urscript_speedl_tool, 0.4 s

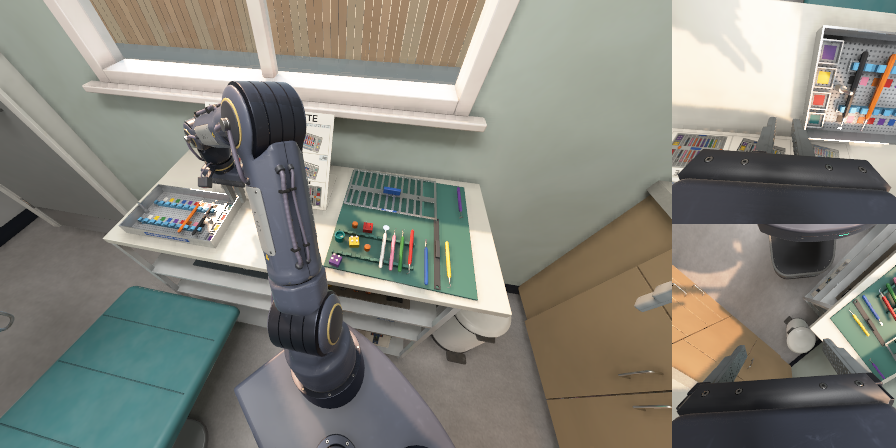R 450 312 68, 0 100 0, -62 0 78, 110. L -299 524 516, 0 100 3, -98 0 20, 22. Base. Head 52 52. Camera 621, 0 78 62, 100 0 0

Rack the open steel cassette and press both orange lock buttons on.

speedl(in_tool([0.000, 0.000, 0.000, 0.00, 0.00, 0.00]), a=5) # right
rq_move(0) # right
speedl(in_tool([-0.074, -0.277, 0.002, 0.00, -0.03, 0.02]), a=5) # left
rq_move(205) # left
set_base([0.000, 0.000, 0.000])
set_head([0.00, 0.00])
